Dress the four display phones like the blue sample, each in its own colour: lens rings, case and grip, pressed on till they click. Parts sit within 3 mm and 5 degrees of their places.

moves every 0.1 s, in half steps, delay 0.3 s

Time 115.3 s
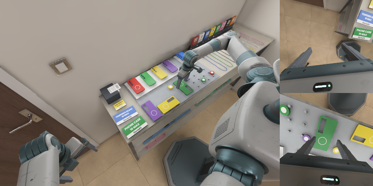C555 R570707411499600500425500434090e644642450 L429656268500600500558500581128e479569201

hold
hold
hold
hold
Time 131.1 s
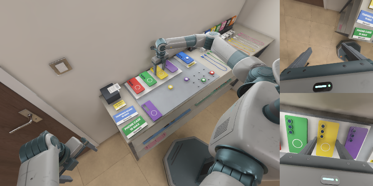C555 R527707446500600501582500557077e613639450 L429656268500600500558500581128e479569201

R501494499499500499510
R501496499
hold
hold
R501492496
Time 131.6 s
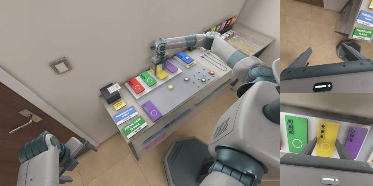C555 R527707447500600501582500557087e613639450 L429656268500600500558500581128e479569201

R500476486
R494466458
R484470418
R477482383
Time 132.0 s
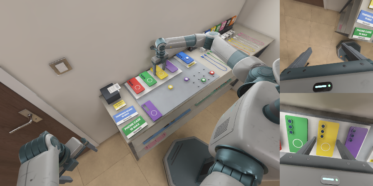C555 R527707446500600500582500557087e612638450 L429656268500600500558500581128e479569201

R471492363
R469498356
R469502353
R470504352
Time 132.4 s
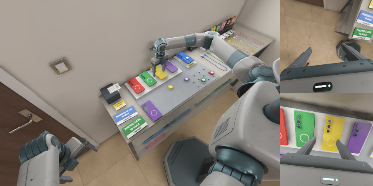C555 R524702434500600500582500557087e607638449 L429656267500600500558500581128e479569201

R470504352
R470506352
R469506353
R469508353
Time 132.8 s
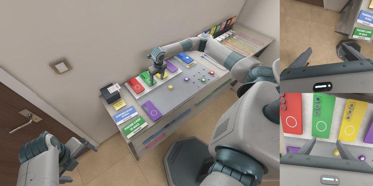C555 R519703410500600500582499557087e595641445 L429656267500600500558500581128e479569201

R470510355499498501500
R470512355
R472514356
R475516373
